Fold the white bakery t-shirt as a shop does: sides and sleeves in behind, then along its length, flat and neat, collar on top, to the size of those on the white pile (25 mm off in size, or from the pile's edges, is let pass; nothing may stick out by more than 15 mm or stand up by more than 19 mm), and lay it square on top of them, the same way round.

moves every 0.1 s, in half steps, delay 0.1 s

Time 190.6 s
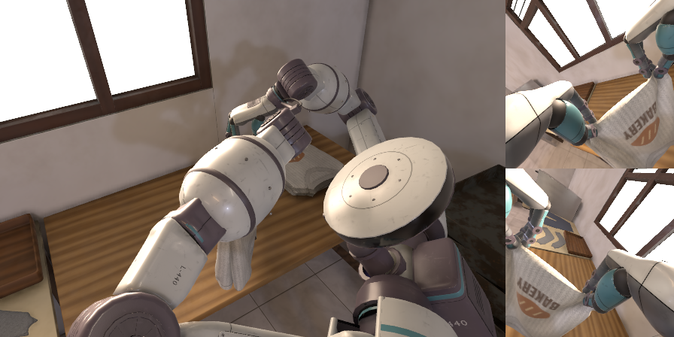C535 R491640472483598501402483505000t521544654i530563655m506564655e592647547 L482638422484599507591517463001t523457654i531435655m505436655e460604308

B501499493
R500500500 B502498483
B503496472
B505495461
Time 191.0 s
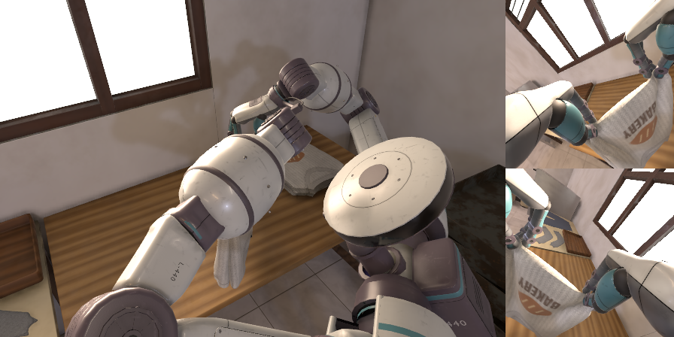C535 R494640476483599502402483508000t521544654i531563655m506564655e600647548 L483639426485599507590517460001t523457654i531435655m505436655e457604316

B506493452
Li498524489 B507492444
B507491437
B508491431
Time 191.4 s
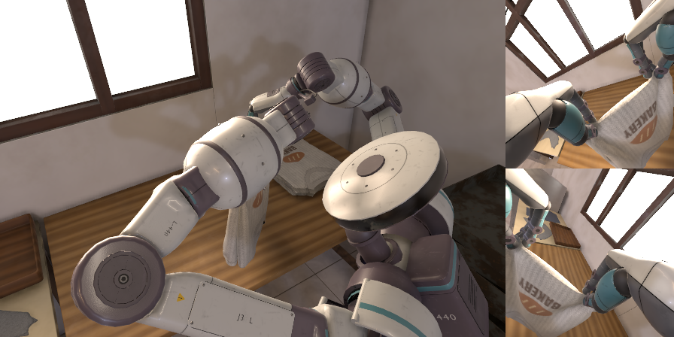C535 R510640496483599504404483523000t520545654i531563655m506564655e628647550 L492639448486599509583517447000t523457654i530435655m505436655e449604345

Rt505536485 B508490426
Lm502511494 B509490423
B509489421
B509489421
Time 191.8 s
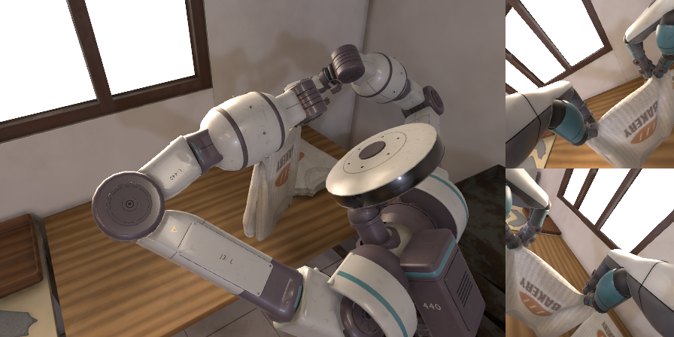C535 R539640518485599508412483544000t519546653i531563655m506564655e667647544 L510639475488599512569517430000t523457654i529435655m506436654e445604386

Lt502464485 B509489423
B508490426
B508491430
B507491436
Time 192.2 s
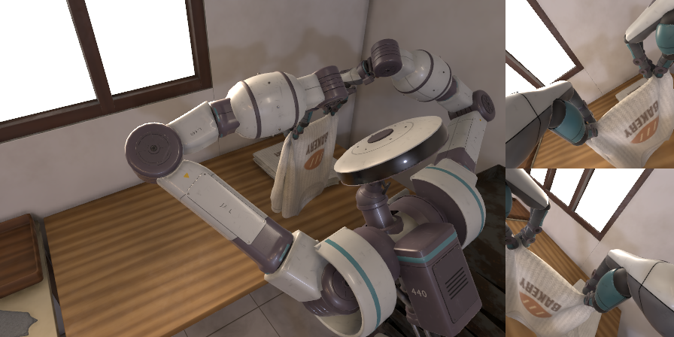C535 R568640533486598510423483561000t519546653i531563655m506564655e694647534 L532639497491599514553517417000t524456654i529435655m507436655e448604417

B507492443
B506493452
B505495461
B503496471
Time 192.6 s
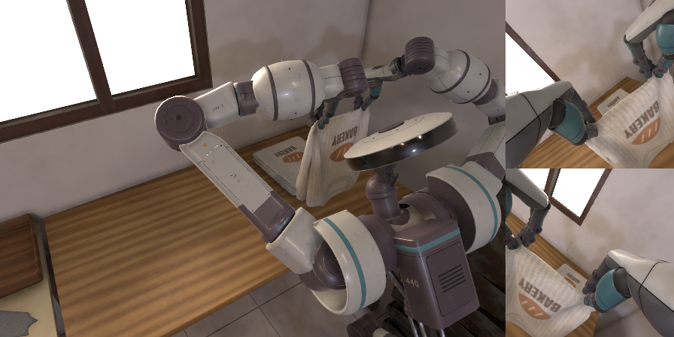C535 R599640541488598513436483575000t519546653i531563655m506564655e724647516 L556639512494599516536517408000t524456654i529435655m507436654e459604452

B502498481
hold
hold
hold
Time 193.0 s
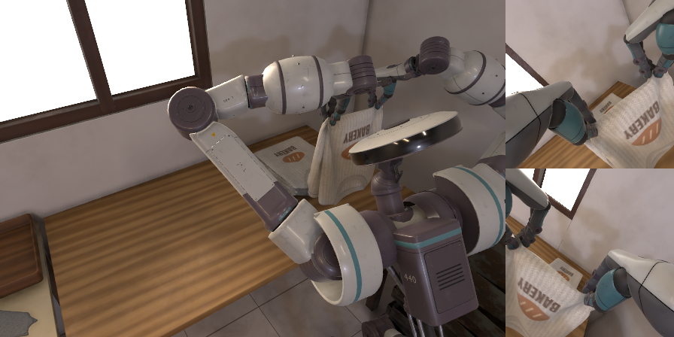C535 R606640541489598513439483578000t519546653i531563655m506564655e728647513 L562639515494599516532517407000t524456654i529435655m507436654e462604457

hold
hold
hold
hold
